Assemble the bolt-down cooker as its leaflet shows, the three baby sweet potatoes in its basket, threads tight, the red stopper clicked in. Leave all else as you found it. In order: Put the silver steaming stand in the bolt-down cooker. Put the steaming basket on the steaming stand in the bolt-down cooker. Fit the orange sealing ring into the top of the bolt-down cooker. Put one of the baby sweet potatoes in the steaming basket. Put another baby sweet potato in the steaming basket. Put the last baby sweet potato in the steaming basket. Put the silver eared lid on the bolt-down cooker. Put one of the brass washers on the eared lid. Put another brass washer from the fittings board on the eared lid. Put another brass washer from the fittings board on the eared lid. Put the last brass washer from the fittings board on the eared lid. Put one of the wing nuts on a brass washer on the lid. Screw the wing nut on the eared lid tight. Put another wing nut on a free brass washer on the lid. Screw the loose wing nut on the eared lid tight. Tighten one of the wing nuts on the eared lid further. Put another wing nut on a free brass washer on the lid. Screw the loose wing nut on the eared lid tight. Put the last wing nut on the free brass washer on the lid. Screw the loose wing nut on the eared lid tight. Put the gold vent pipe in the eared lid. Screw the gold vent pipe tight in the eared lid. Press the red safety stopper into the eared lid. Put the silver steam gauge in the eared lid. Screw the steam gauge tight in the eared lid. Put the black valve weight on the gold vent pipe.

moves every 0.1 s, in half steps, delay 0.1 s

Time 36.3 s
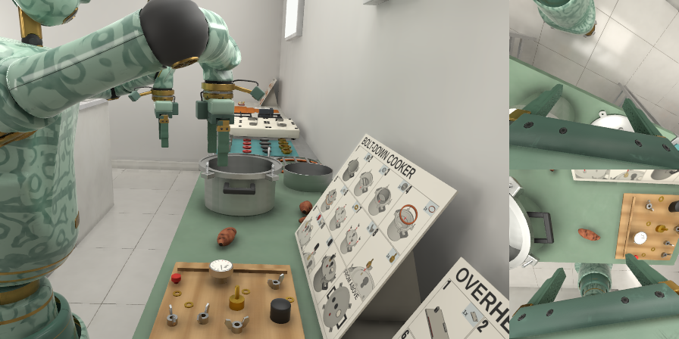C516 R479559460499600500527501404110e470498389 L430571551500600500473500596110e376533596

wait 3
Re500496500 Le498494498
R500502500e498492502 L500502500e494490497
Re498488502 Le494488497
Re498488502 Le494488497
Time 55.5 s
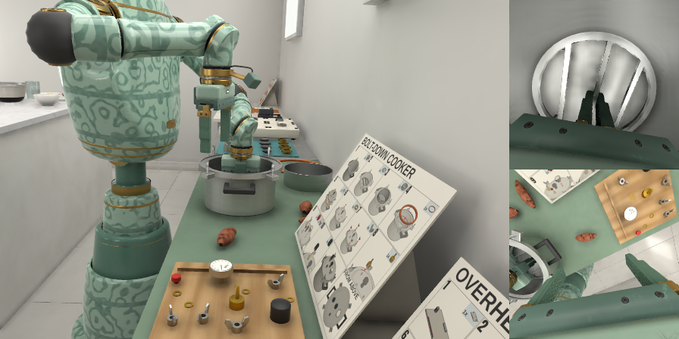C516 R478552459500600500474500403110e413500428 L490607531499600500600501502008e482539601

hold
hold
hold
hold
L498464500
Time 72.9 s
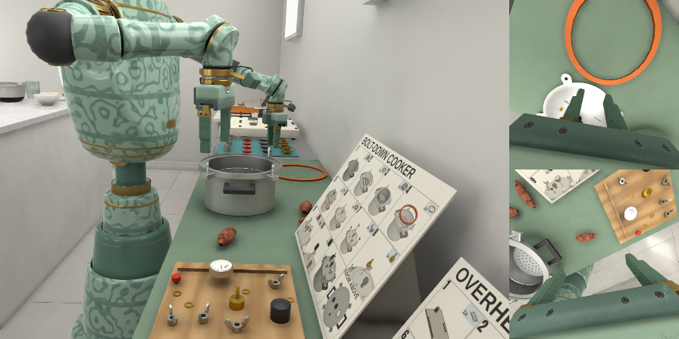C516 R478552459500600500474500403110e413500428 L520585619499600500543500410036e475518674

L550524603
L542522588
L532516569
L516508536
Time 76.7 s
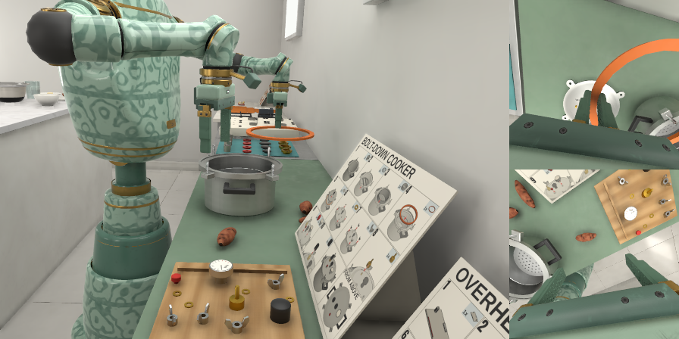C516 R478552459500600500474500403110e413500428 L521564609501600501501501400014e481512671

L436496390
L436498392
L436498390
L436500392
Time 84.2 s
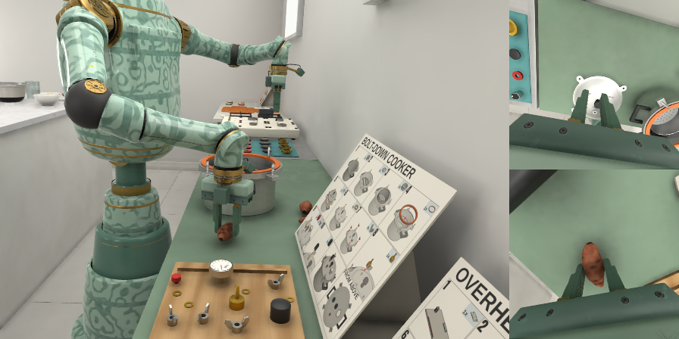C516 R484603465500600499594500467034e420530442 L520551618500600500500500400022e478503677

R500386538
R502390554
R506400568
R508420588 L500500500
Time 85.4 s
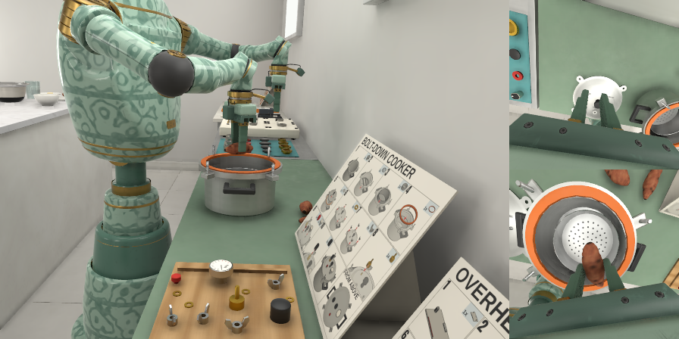C516 R489568526500600499538499407034e455515460 L520551618500600500500500400022e478503677

R504494576502560500500e537486560
R503496542502534498500e518492534
hold
hold
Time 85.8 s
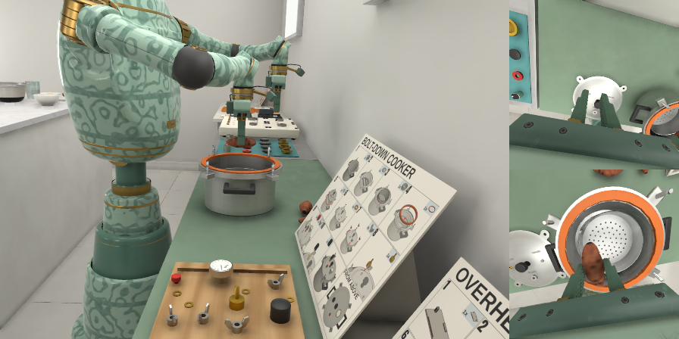C516 R490567540500600499501499400034e464511473 L520551618500600500500500400022e478503677

hold
R500520498
R502542498
R502560498
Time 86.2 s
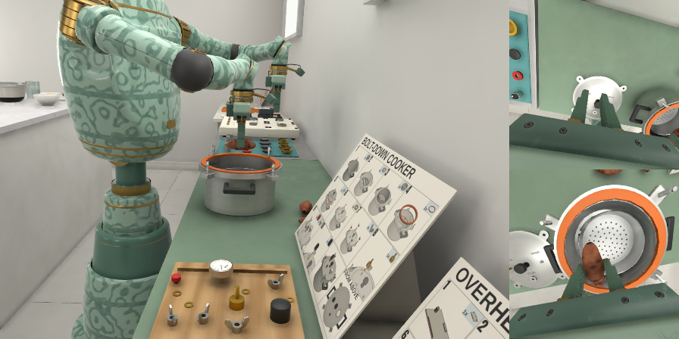C516 R490571539500600500501500400034e463513473 L520551618500600500500500400022e478503677

R502570498500500500500
R500576500
R500578500
R500576500
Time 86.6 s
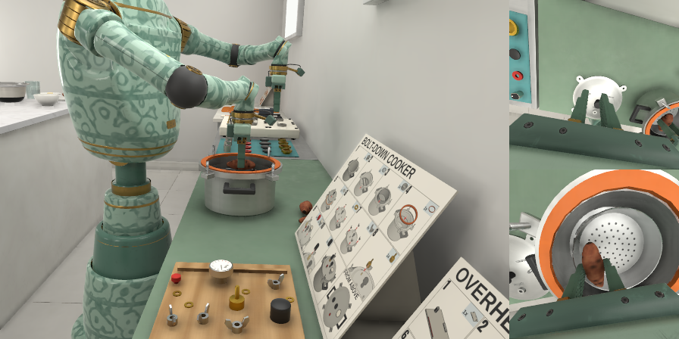C516 R491587539499600499501499400034e460522475 L520551618500600500500500400022e478503677

R500566500e475544513
R498548500e481534508
R498528500
R500512500
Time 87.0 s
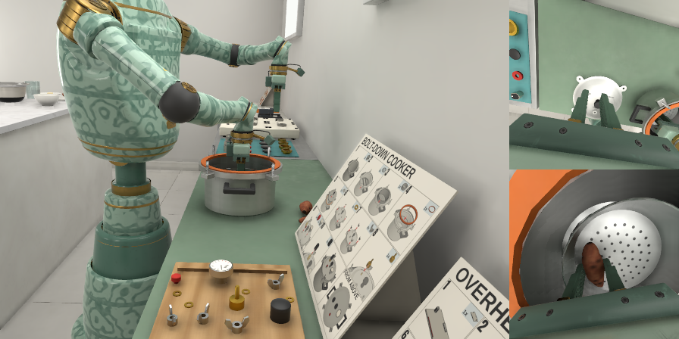C516 R490600539499600499501499400034e456531478 L520551618500600500500500400022e478503677

R500504500500500500524
hold
hold
hold
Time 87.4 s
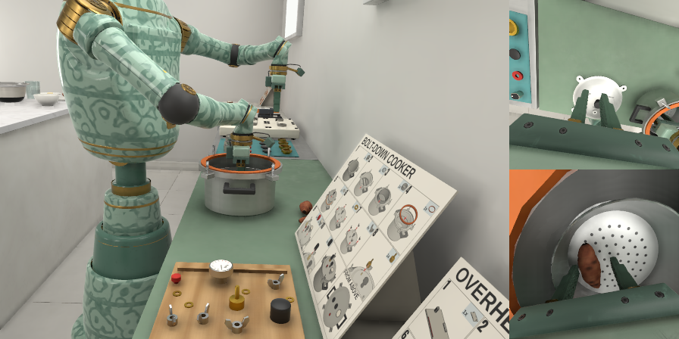C516 R491601539499600499501499400058e455532479 L520551618500600500500500400022e478503677

hold
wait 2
R500466498
R500434498
R498410500
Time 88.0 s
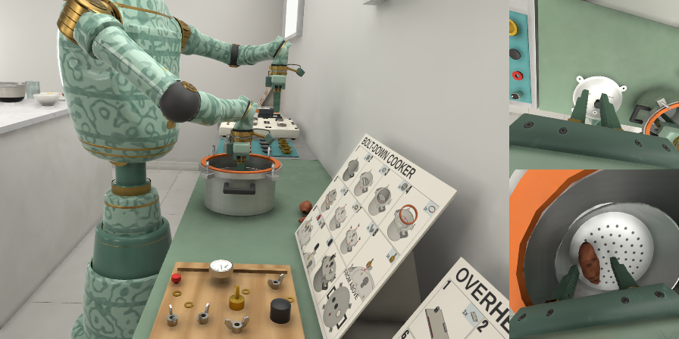C516 R491596539500600499501500400058e456531478 L520551618500600500500500400022e478503677

R498398502
R498392500
R498394498
R498410500
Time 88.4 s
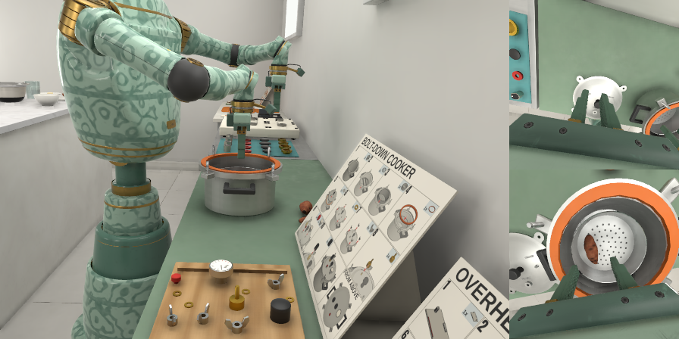C516 R491576539500600500501500400058e462518474 L520551618500600500500500400022e478503677

R498434500
R498462500
hold
hold
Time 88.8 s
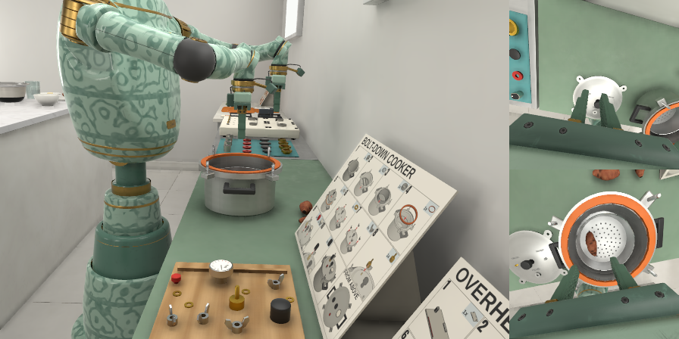C516 R491562539500600500501500400058e465507472 L520551618500600500500500400022e478503677

hold
B500499503
B500495513
B500490527
B500485540
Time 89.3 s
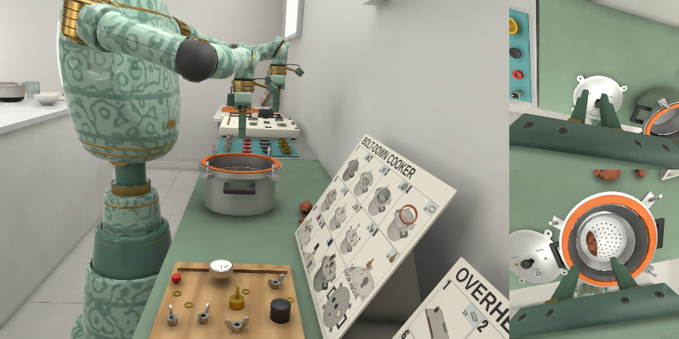C516 R491562540500600500503500400058e466507473 L519551620500600500502500400022e476503677

B500480552
B500476562
B500474568
B500474570
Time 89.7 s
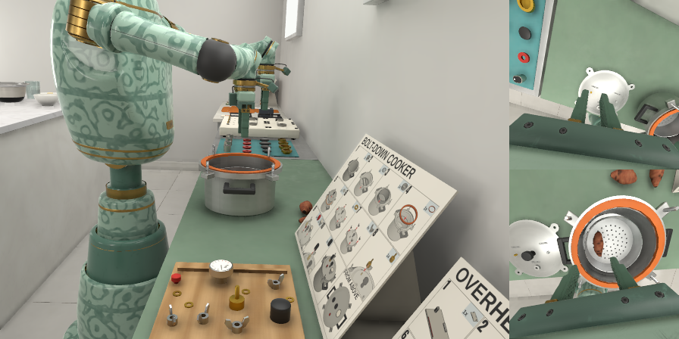C516 R492562546500600500518500402058e478507476 L507551629500600500517500402022e456503680

B500473572
B500474569
B500476564
B500480553
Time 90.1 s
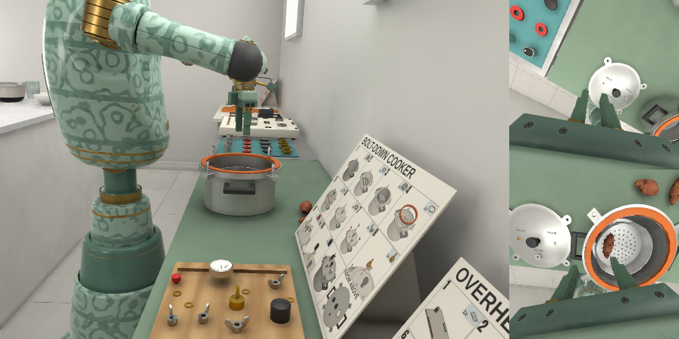C516 R491562554500600500539500408058e493507483 L489551639500600500538500408022e427503677

B500484542
B500488530
B500494516
hold
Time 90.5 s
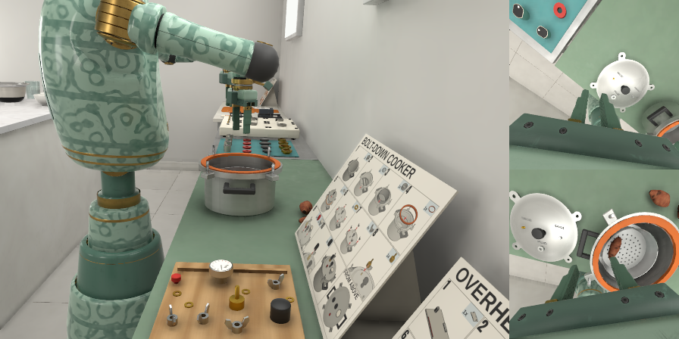C516 R490562559500600500550500414058e501507489 L476551643500600500550500413022e411503673

hold
hold
hold
R503500494
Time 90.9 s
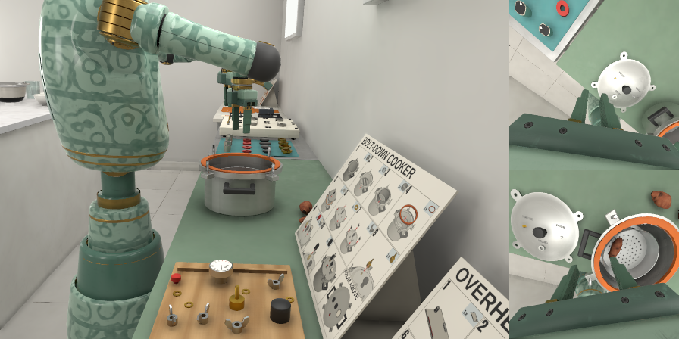C516 R490562560500600500551500414058e502507490 L475551643500600500551500414022e409503673

R521506473
R543512449
R561516429
R569520416
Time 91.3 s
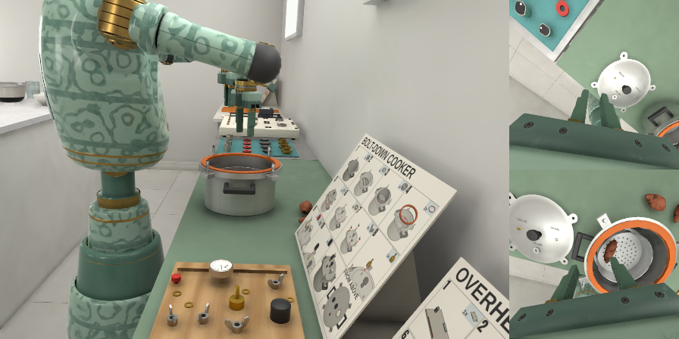C516 R495563554500600500551500414058e502508483 L476551643500600500551500414022e410503673

R573520411500502500500e487518417
R573520413498508498497
R575522411492526497507
R573520411487542493497
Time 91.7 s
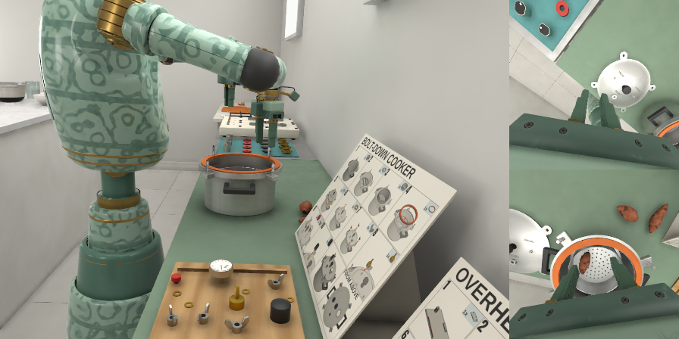C516 R508567537500600500550500413058e499511465 L476551643500600500551500414022e410503673

R572520409485552494500
R572522409483554496497
R572528409481554496500
R569534412482554498500
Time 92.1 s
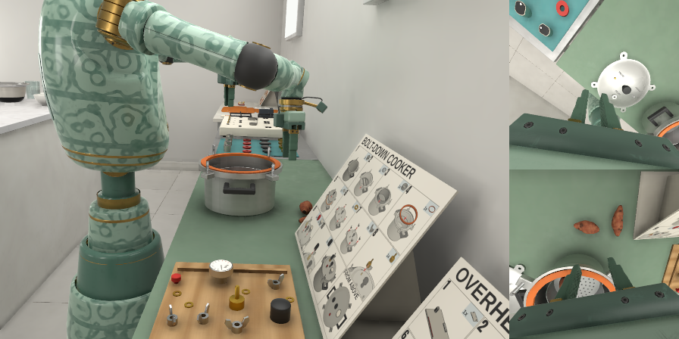C516 R527573515501599488514488402049e497509456 L476551643500600500551500414022e410503673

R567538414482554500500
R562542421484550500500
R540550447490532499500
R517554476494514501503
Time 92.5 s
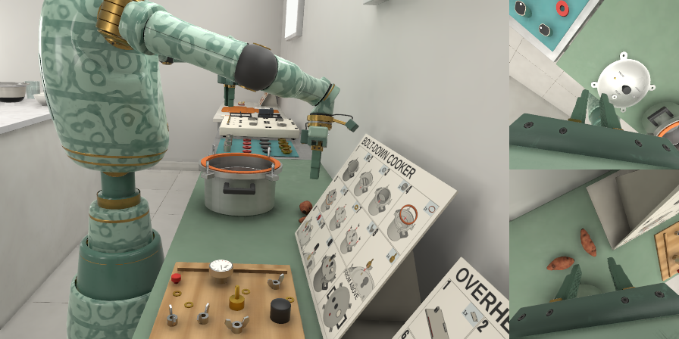C516 R541581495493597476475475407049e498510458 L476551643500600500551500414022e410503673

R505534493
R500512502500500498495
hold
hold
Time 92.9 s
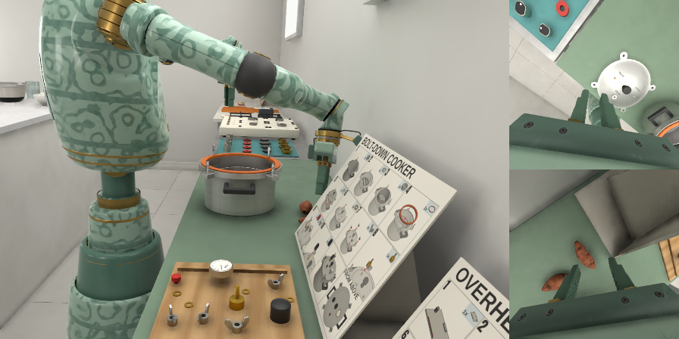C516 R544589492490596474469472409052e497514461 L476551643500600500551500414022e410503673

hold
hold
hold
R492506505522474496509
R485514510541448491513
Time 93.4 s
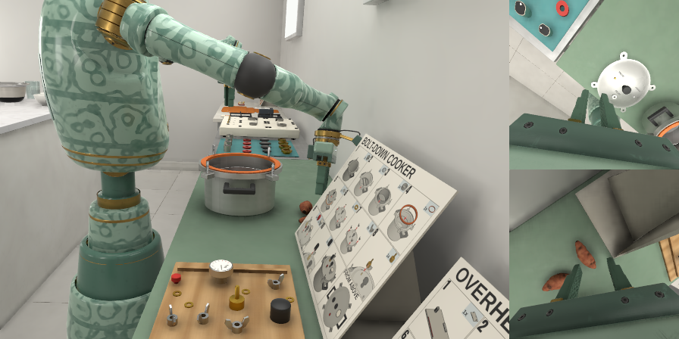C516 R543589493492597476472475407047e497514461 L476551643500600500551500414022e410503673

R485528506538454494500
R490544503526468497500
R496558504514484498500
R498564504
